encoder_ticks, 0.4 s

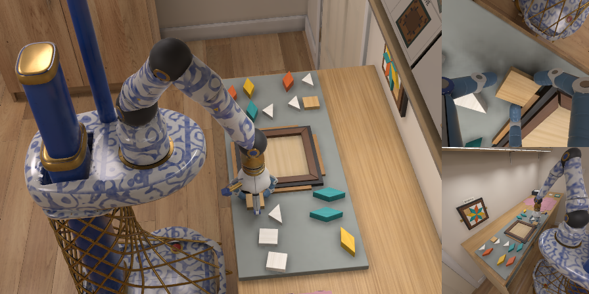R joints 59 32 32 131 -31 26 -92, 355 -156 830, 0 7 -100, 0 100 7, 57, tips 0 -36 138, 32 18 139, -32 18 139. Torso joints 529. Base. Camera 283 -1316 2230, 0 70 -71, 100 -6 -7
2716,2415,2414,3536,1694,2348,1005,57,0,-36,138,32,18,139,-32,18,139,529,0,0,2048

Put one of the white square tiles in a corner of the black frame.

2717,2416,2415,3535,1694,2348,1004,37,0,-33,138,27,16,138,-27,16,138,529,0,0,2048
